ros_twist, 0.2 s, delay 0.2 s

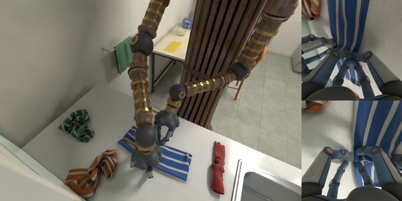R 737 74 929, 0 0 -100, -80 60 0, 39, tips 0 -28 179, 33 0 178, 0 31 178, -30 0 179. L 604 56 944, 58 8 -81, -47 -78 -41, 4, tips 0 12 179, 13 4 176, 0 -12 179, -11 -2 179. Camera 936 250 1701, -53 -40 -75, -61 79 0

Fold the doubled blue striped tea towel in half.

right_twist: {linear: {x: -0.006, y: -0.001, z: -0.002}, angular: {x: 0.00, y: 0.00, z: 0.00}}
right_gripper: {position: 0.026}
right_thumb: {thumb_x: 0.000, thumb_y: 0.015, thumb_z: 0.000}
right_index: {index_x: -0.011, index_y: 0.004, index_z: 0.005}
right_middle: {middle_x: -0.001, middle_y: -0.012, middle_z: 0.005}
right_ring: {ring_x: 0.014, ring_y: 0.000, ring_z: 0.000}
left_twist: {linear: {x: 0.000, y: 0.000, z: 0.000}, angular: {x: 0.00, y: 0.00, z: 0.00}}
left_gripper: {position: 0.000}
left_thumb: {thumb_x: 0.000, thumb_y: 0.000, thumb_z: 0.000}
left_index: {index_x: 0.000, index_y: 0.000, index_z: 0.000}
left_middle: {middle_x: 0.000, middle_y: 0.000, middle_z: 0.000}
left_ring: {ring_x: 0.000, ring_y: 0.000, ring_z: 0.000}
